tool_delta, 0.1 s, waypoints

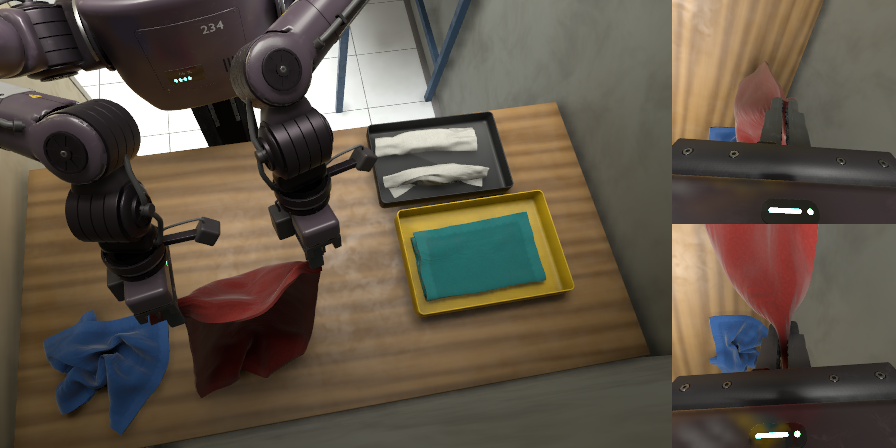R -203 651 92, 10 92 -39, 33 -40 -86, 7. L -10 637 172, 9 92 -37, 39 -38 -84, 4. Base. Camera 1012, 3 94 33, 100 -3 0

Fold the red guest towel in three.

R499506488502500499493 L502514489496500506496 B500501500
